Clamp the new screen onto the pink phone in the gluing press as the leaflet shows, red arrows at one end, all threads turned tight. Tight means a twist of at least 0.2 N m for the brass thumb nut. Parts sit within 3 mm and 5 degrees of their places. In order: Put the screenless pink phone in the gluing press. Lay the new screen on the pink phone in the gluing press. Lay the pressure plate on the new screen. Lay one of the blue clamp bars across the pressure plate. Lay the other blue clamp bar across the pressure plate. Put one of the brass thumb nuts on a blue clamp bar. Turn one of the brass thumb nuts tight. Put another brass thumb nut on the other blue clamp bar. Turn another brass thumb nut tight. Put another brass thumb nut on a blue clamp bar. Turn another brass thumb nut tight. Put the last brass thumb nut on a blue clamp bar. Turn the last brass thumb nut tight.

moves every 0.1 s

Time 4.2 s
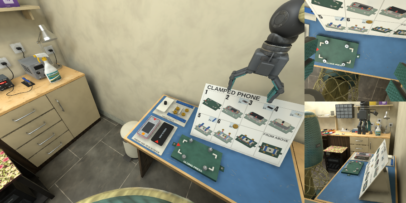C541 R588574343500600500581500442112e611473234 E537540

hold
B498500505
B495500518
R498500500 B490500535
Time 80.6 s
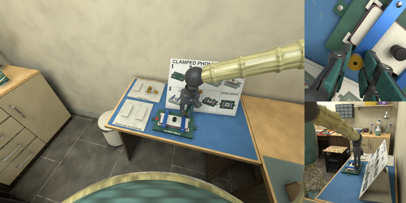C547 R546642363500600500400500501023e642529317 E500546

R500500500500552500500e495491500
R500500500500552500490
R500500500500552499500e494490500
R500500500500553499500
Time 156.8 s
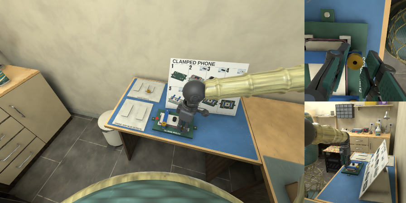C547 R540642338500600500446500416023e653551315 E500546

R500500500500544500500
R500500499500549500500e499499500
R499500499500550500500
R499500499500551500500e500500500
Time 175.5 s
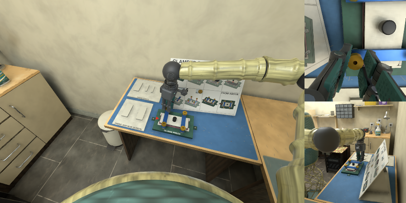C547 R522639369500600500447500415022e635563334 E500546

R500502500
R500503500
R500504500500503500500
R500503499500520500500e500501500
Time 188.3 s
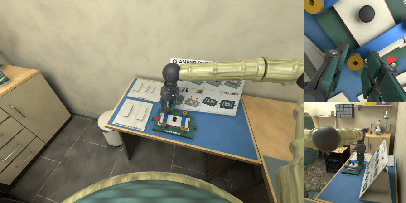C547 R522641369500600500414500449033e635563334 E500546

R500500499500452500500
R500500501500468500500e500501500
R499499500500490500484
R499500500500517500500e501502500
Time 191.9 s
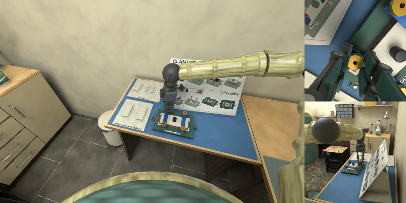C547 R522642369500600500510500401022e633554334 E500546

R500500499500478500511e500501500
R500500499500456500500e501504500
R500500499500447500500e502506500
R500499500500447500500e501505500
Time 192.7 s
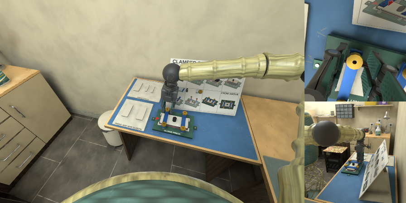C547 R522642369500600499599500483033e634557334 E500546

R499500500500447500500e502504500
R500499500500448500500e501504500
R500500500500448500500e501504500
R500500500500448500500e501504500
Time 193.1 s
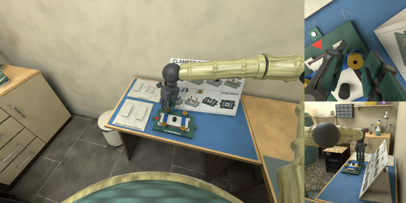C547 R522642369500600500581500558033e634559335 E500546

R499500500500448500500
R499500500500448500500e501502500
R499500500500447500500e502506500
R500500500500448500500
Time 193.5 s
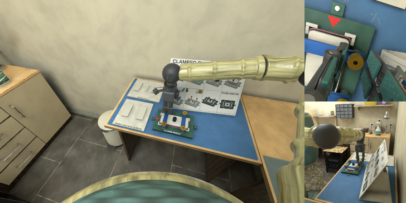C547 R522642369500600500517500599033e634560335 E500546

R500499500500449500500e500501500
R499499499500450500500e501504500
R500500499500450500500e500504500
R500500500500450500500e500502500
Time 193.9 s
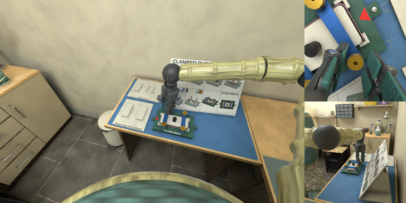C547 R522642369500600500445500583033e635561335 E500546

R500500500500450500500e500503500
R500500500500450500500e500503500
R500500500500450500500e500503500
R499500500500449500500e499504501
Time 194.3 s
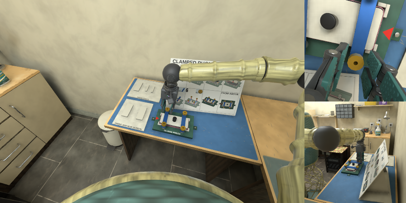C547 R522642369500600500403500523033e635562334 E500546

R499500500499450500500
R500500500499450500500e501503500
R500499500500450500500
R500500499500450500500e501505500
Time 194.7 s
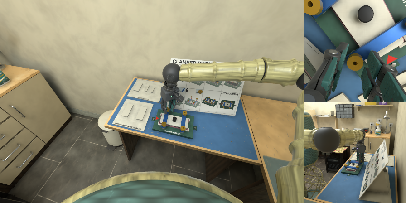C547 R522642369500600500413500450033e635563335 E500546

R499500500500451500500
R499500500500466500500
R500499500500488500483
R500500499500514500500e502501499
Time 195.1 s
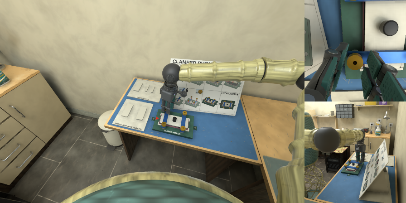C547 R522642369500600500444500417030e635563335 E500546

R500500500500537500500e500502500
R499500500500548500500
R499500500500550500500e500498500
R500500500500550500500e499499500
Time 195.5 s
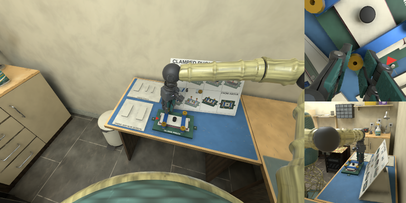C547 R522642369500600500407500464023e635563335 E500546

R500500500500550500490e499498500
R500500500501550500500e499498500
R500500500501550500500e499498500
R500500500500551500500e499497500
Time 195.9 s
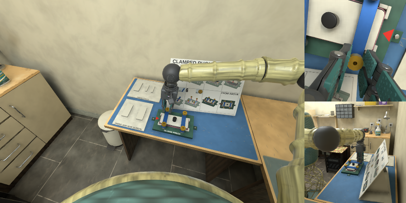C547 R522642369500600500407500537023e635562335 E500546

R500500500500551500500e500500500
R500500500500550500500
R500500500500550500500e499497500
R501500500500550499500e500497500
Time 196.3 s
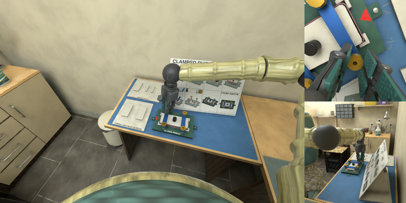C547 R522642369499600500458500591023e635561335 E500546

R501500500500550499500e498498501
R501500499500551499500
R501500499500552500500e498496500
R501500499500552500500e501499499
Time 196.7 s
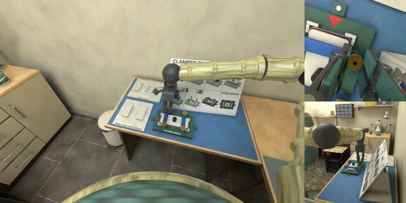C547 R522642369500600500532500595023e635559335 E500546

R501500499500552499500e500497500
R501500499500553499500e498497501
R500500499500553499500
R500500499500553500500e499496500
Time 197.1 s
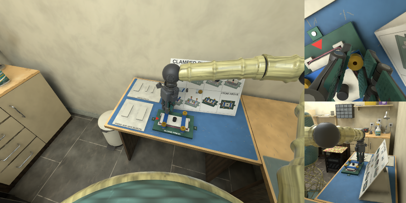C547 R522642369500600500590500544023e634558335 E500546

R500500499500552500500e499499500
R500500498500552500500
R500500498500553500500e498496500
R500500499500553500500e499498500
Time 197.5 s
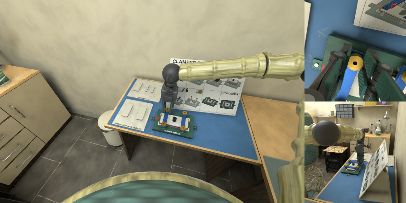C547 R522642369500600500595500468023e634556334 E500546

R500500499499553500500e500498500
R500500499500552500500e499497500
R500500499500552500500
R500500499500552500500e500495499
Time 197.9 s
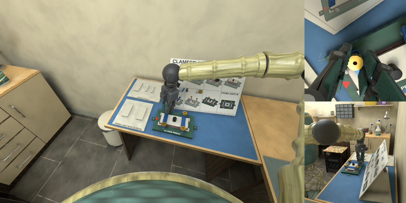C547 R522642369500600500544500410022e633555334 E500546

R499500499500539500500
R499500499500518500500
hold
hold
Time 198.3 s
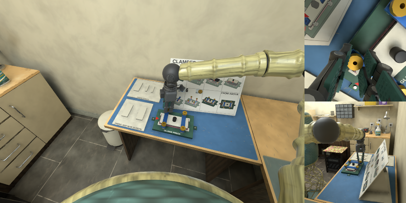C547 R522642369500600500510500401022e633554334 E500546

R500500500500500500500
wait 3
R499500499500478500510e501502500
R499500499500456500500e502504500
R499500500500448500500
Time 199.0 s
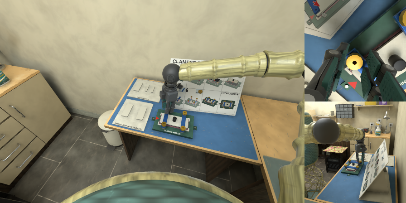C547 R522642369500600500541500409033e633555334 E500546

R500499500500448500500e501504500
R500499500500448500500e501505500
R500500500500447500500e502506500
R500500500500447500500
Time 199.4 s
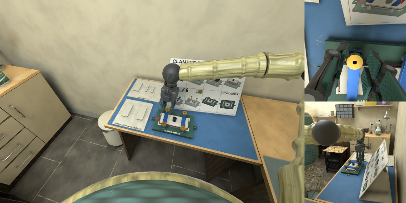C547 R522642369500600500593500464033e634556334 E500546

R499500500500448500500e499504501
R499500500500448500500e500507501
R500501500500447500500
R500500500500447500500e501503500
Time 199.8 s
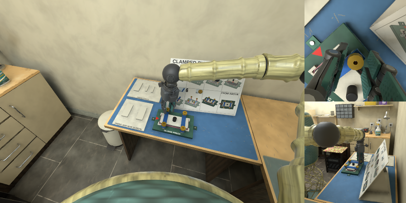C547 R522642369500600500591500541033e634558334 E500546

R500499499500448500500e501505500
R500499500500448500500e500503500
R500500500500448500500e500502500
R499500500500447500500e499504501
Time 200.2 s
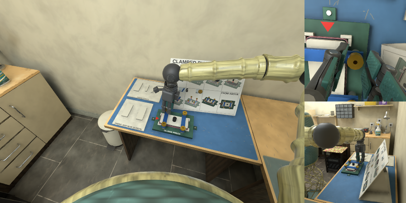C547 R522642369500600500536500593033e634559334 E500546

R499500500500448500500e499504501
R500500500500449500500e501505500
R500500499500450500500
R500500499500450500500e500502500
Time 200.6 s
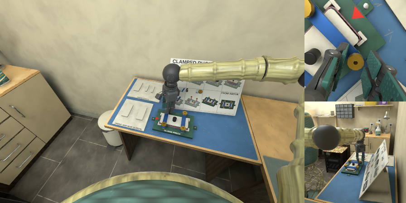C547 R522642369500600500461500592033e635560334 E500546

R499499500500449500500e501503500
R499500500500450500500e501504500
R500500500500450500500
R500500500500450500500e501504500
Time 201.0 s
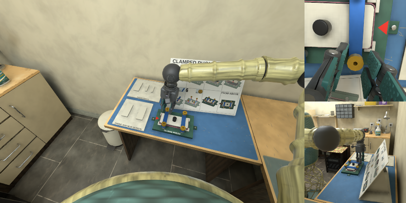C547 R522642369500600500408500540033e635561334 E500546

R500499500500450500500
R500500500500450500500e500502500
R499500500500450500500e501503500
R499500500500450500500e499505501
